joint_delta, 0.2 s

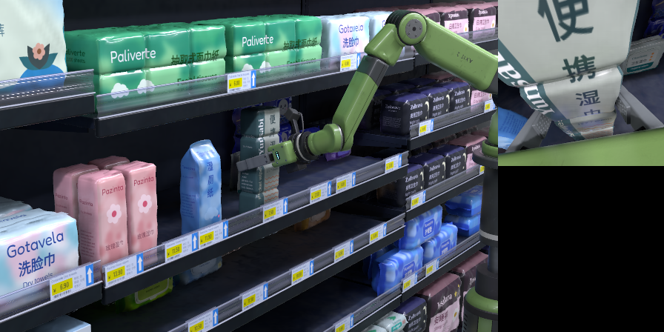R joints -57 57 95 88 -65 -10, 461 371 123, 93 0 -37, 0 -100 0, 84. Camera -641 1851 572, 58 -78 -24, -80 -60 1

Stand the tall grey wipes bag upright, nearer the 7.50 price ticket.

R500501500501501500520
